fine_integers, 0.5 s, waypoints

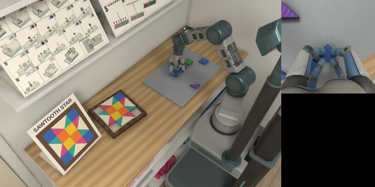R 520 -215 37, 0 0 -100, 100 -1 0, 29, tips 0 -24 158, 23 0 158, 0 24 158, -25 0 158. Base. Camera -102 852 1229, 43 -49 -76, -76 -65 -1
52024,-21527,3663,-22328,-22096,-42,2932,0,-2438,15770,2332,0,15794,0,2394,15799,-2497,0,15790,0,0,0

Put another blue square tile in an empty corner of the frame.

52220,-20666,5973,-22420,-21998,-21,1441,0,-2028,15631,1718,0,15488,0,1688,15562,-1887,0,15533,-3,-3,-4
